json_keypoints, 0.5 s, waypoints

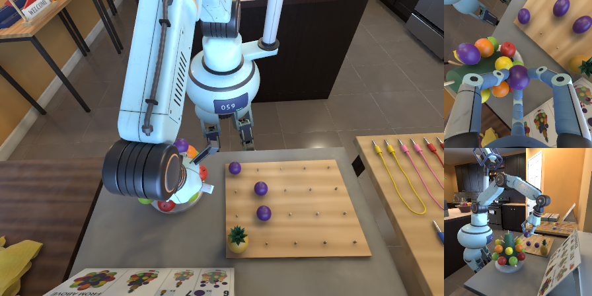R 455 -210 969, -39 13 -91, 91 -8 -41, 35, tips 0 -25 146, 23 13 146, -22 12 146. Base. Camera 721 -166 1426, -60 10 -80, 25 97 -7
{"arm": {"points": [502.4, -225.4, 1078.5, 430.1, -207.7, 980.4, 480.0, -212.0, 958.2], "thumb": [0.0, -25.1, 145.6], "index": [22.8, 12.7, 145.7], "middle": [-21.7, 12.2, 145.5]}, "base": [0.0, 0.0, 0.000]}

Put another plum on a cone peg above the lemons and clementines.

{"arm": {"points": [458.8, -355.5, 1095.5, 398.2, -319.6, 996.3, 435.4, -318.0, 982.2], "thumb": [0.0, -9.8, 139.4], "index": [1.5, 1.2, 134.8], "middle": [-2.7, 1.1, 135.5]}, "base": [0.0, 0.1, 0.000]}
